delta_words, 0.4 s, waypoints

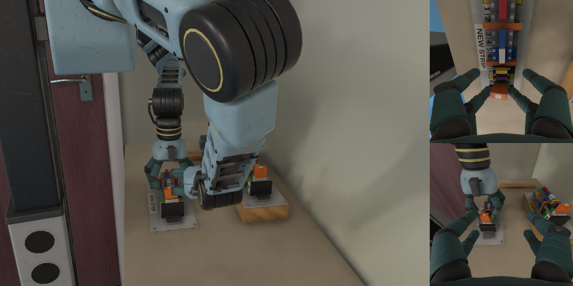R -28 393 733, -19 41 89, 98 0 21, 81, tips 19 -49 131, 19 49 131, -19 49 131, -19 -48 131. L -99 467 828, 1 100 -3, 98 0 22, 68, tips 18 42 131, 19 -42 131, -19 -23 133, -19 19 132. Base. Camera 542, 1 39 92, 100 -3 0

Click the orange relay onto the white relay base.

R left 5 down 15 away 27t500500500i500500500m500500500r500500500 L right 1 up 1 tipaway 0 open 1t500500500i500500500m500509498r500497499 B500500500
